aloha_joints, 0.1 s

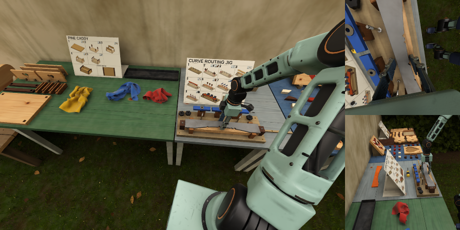R joints 22 40 27 111 -30 35 104, 489 -2 884, 0 0 -100, -98 -18 0, 47. Torso joints 401. Base. Camera -8 155 1529, 58 16 -79, 27 -96 0
[0.379, 0.701, 0.468, 1.940, -0.528, 0.618, 1.819, 0.34, 0.401, 0.000, 0.000, 0.000]

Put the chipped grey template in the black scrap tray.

[0.380, 0.700, 0.468, 1.941, -0.527, 0.618, 1.819, 0.15, 0.401, 0.000, 0.000, 0.000]
